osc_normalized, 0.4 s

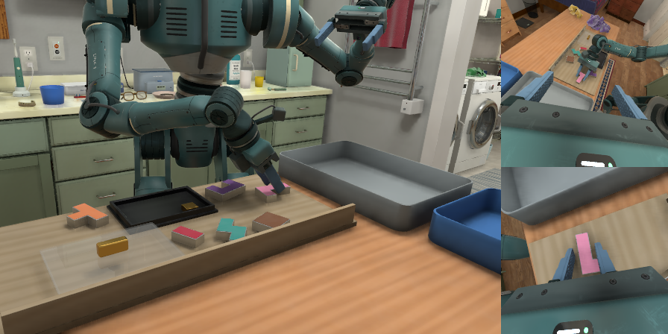R 411 113 39, -14 56 -82, 97 25 0, 38. L 299 294 331, 50 -69 -53, -80 -60 2, 110. Base. Camera 1179 -150 355, -91 25 -33, 25 97 5

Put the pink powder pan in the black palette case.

[-0.002, 0.006, -0.001, 0.004, 0.006, 0.000, 0.68, 0.000, 0.000, 0.000, 0.000, 0.000, 0.000, -1.00, 0.000, 0.000, 0.000]
